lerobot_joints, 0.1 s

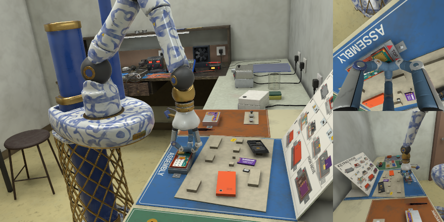R joints -32 33 -17 127 24 23 -64, 406 106 27, 0 0 -100, 50 86 0, 0, tips 0 -6 132, 5 3 132, -5 3 132. Torso joints 541. Base. Camera 1035 -498 474, -73 61 -32, 66 74 -10
{"j1.pos": -31.5, "j2.pos": 32.9, "j3.pos": -16.6, "j4.pos": 126.7, "j5.pos": 23.5, "j6.pos": 23.0, "j7.pos": -64.1, "grip.pos": 0, "thumb_x.pos": 0.0, "thumb_y.pos": -5.6, "thumb_z.pos": 132.0, "index_x.pos": 5.3, "index_y.pos": 3.3, "index_z.pos": 132.3, "middle_x.pos": -5.4, "middle_y.pos": 3.1, "middle_z.pos": 132.5, "t1.pos": 540.5, "forward.pos": 0.0, "left.pos": 0.0, "turn_left.pos": 0.0}

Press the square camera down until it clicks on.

{"j1.pos": -32.7, "j2.pos": 31.2, "j3.pos": -17.8, "j4.pos": 126.9, "j5.pos": 22.4, "j6.pos": 24.6, "j7.pos": -62.9, "grip.pos": 11, "thumb_x.pos": 0.0, "thumb_y.pos": 10.3, "thumb_z.pos": 119.8, "index_x.pos": -15.9, "index_y.pos": -8.9, "index_z.pos": 112.3, "middle_x.pos": 16.1, "middle_y.pos": -9.4, "middle_z.pos": 112.3, "t1.pos": 540.7, "forward.pos": -0.1, "left.pos": 0.1, "turn_left.pos": 0.0}
